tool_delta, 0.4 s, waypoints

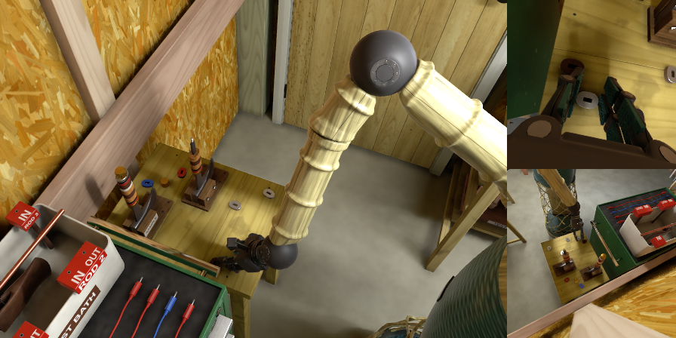R -55 1184 525, -51 81 29, 50 0 87, 34. Camera 1215, 0 82 57, 100 0 0

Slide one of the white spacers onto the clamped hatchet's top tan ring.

R625546431501500498495
